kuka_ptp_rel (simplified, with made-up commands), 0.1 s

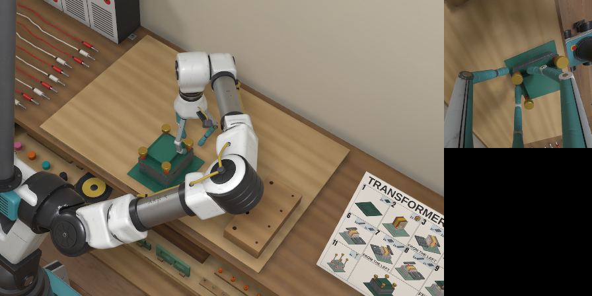R joints -25 134 50 106 -60 82 97, 519 -189 924, 0 -1 -100, -63 78 0, 44, tips 0 -29 200, 25 14 200, -24 14 199. Torso joints 163. Base. Camera -334 -824 2343, 51 31 -80, 60 -80 6

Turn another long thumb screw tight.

PTP_REL {A1 -0.22, A2 0.33, A3 0.04, A4 -0.25, A5 0.06, A6 -0.17, A7 0.02}
GRIP(44.0)
